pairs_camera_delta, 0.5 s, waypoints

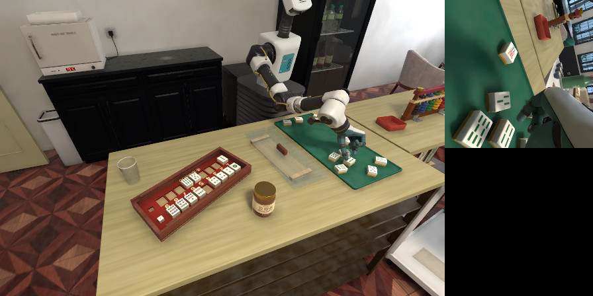R 513 26 887, 25 95 19, 82 -32 47, 28, tips 14 17 124, 15 76 125, 7 44 74, -10 40 66, -22 39 60. Base. Camera 611, -3 -80 -60

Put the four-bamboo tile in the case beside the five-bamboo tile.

position x=+0 y=+16 z=+11 rotation rx=+0.0 ry=+0.0 rz=+0.0 grip=+2 thumb thumb_x=+0 thumb_y=-1 thumb_z=+0 index index_x=+0 index_y=+2 index_z=+0 middle middle_x=+0 middle_y=+0 middle_z=+0 ring ring_x=+0 ring_y=+0 ring_z=+0 little little_x=+0 little_y=+0 little_z=+0 | base forward=+0 left=+0 turn_left=+0.0
